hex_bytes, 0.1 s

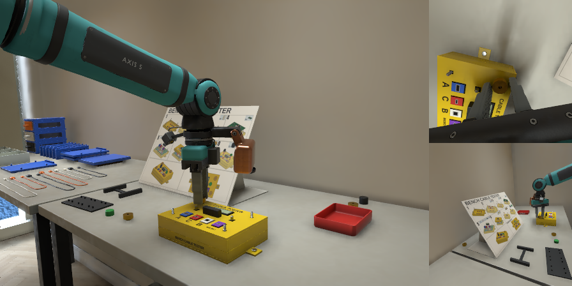R -38 215 708, 0 100 0, 26 0 97, 31. Camera 281, 0 13 99, 100 3 0

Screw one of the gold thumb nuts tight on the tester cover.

8007FF8007F77FD572B85
